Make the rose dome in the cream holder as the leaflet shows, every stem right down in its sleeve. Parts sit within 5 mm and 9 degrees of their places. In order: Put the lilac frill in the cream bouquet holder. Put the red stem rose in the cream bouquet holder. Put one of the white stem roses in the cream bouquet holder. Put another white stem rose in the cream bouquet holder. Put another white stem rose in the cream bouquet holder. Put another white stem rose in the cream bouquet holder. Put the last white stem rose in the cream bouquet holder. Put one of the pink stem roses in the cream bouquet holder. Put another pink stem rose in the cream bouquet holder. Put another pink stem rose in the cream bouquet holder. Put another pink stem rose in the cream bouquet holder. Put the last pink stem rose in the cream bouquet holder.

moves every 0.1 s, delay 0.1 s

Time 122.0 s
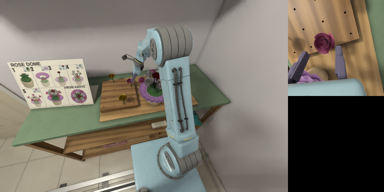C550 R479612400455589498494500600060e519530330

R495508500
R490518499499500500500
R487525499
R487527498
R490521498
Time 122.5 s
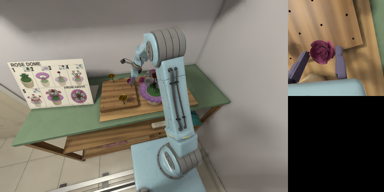C550 R475620400455589497494500600060e516532333

R494513498
R498504498
hold
hold
R500500500500500499460
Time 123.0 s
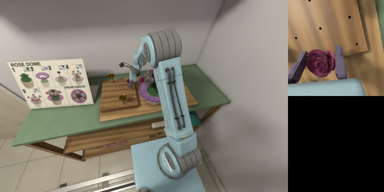C550 R473625399455589497494500600060e514534335

R500500500500500499460
R500500500500500500460
R500500500500500500460
R500500501500500500490
R500500501500500500490
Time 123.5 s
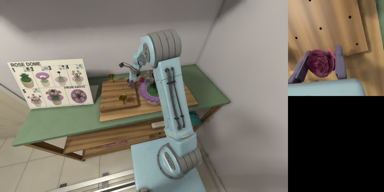C550 R473625399456590497494501600051e514534335

R500500501500500500490
R500497501501500500500
R500492501
R500483500
R500476500
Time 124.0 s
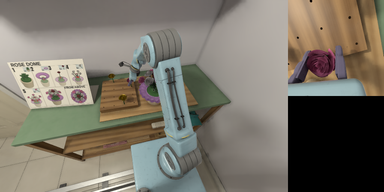C550 R473623399456590497494501600051e514534334

R500472500
R500475500
R500483500
hold
hold
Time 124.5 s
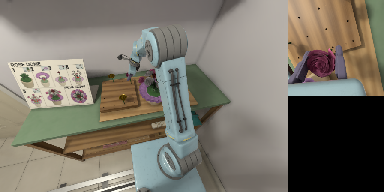C550 R473611399456590497494500600051e516530329

hold
R500493500
R501485498
R505476484
R509470468
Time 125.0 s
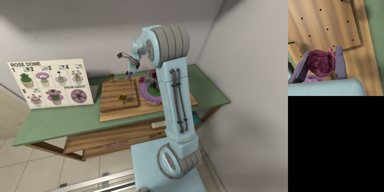C550 R473608398456590497494500600051e516529328

R513467454502498499500
R516468445505494496500
R518470440512485491500
R519472438519477485500
R521475437522471480500
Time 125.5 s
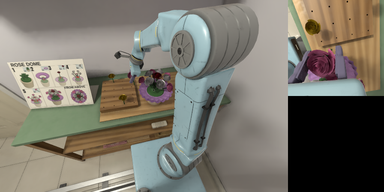C550 R481590370464593504478488597051e527516301

R523479438522468476500
R529487439521467473500
R535498447517469473500
R534516474512474476500
R527530502507482483500
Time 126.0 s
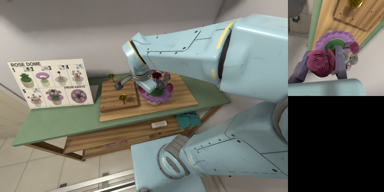C550 R495583342494596526426478564051e548513268

R517528515503490490500
R509517512
R503508507
hold
hold
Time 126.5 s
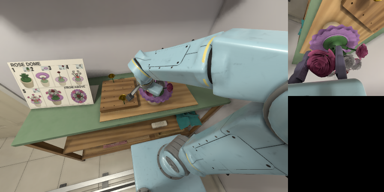C550 R503593345505594533414487549051e547513269

hold
R501502505
R502505509
R502507509
R502506507
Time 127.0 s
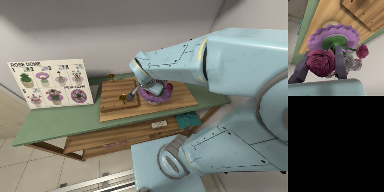C550 R504595347505594533414487549051e546513270

R503507507
R503508507
R504510509
R504512511
R504511511
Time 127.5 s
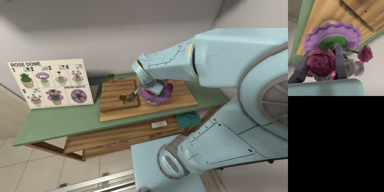C550 R505599352505594533414488549051e543513274

R503508508
R502504504501500500500
hold
hold
hold
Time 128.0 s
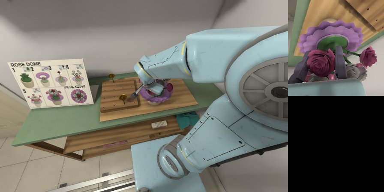C550 R506602354505594533414487549051e541512278

R500500501500500500510
R500500501500500500509
hold
R500500500
R499498500
R498491498
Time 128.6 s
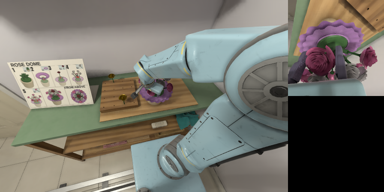C550 R506602355505594533414487549060e540512278

R497481494
R497469490
R498461486501500501512
R500458483501499503500
R504459481502499504500
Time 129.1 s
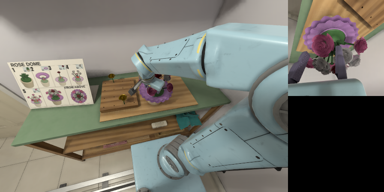C550 R505590351504594534414486549062e546513270

R509463478502499504500
R512469478502499503500
R509477484502499503500
R504486491501500503500
R501494496
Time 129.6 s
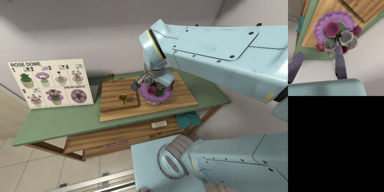C550 R509572341498593537414479547072e558517255

hold
hold
hold
hold
hold
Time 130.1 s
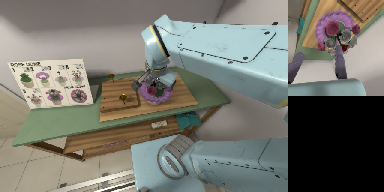C550 R510570339496593537415477547072e559517253

hold
hold
hold
hold
